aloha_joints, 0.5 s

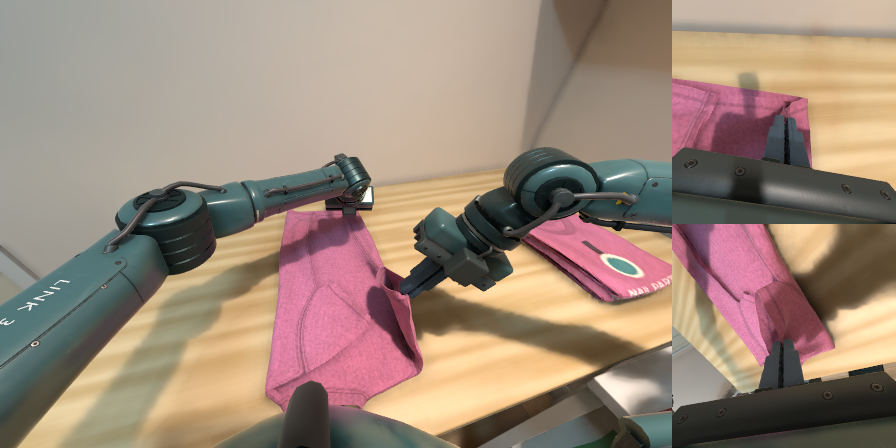R joints 116 67 -109 136 -71 59 -97, 331 -142 899, 8 48 -88, -31 -82 -47, 3. L joints 86 -8 -95 50 59 -63 62, 650 -90 815, 59 -7 -81, -10 -99 1, 3. Torso joints 264. Base. Camera 115 -8 1204, 78 -7 -63, -9 -100 0
[1.499, -0.135, -1.664, 0.875, 1.026, -1.095, 1.076, 0.03, 2.028, 1.176, -1.901, 2.367, -1.244, 1.030, -1.687, 0.02, 0.264, 0.000, 0.000, 0.000]

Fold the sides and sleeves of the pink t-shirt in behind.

[1.517, -0.102, -1.651, 0.912, 1.035, -1.112, 1.067, 0.05, 2.062, 0.903, -1.906, 2.333, -1.309, 0.993, -1.421, 0.05, 0.265, 0.000, 0.000, 0.000]
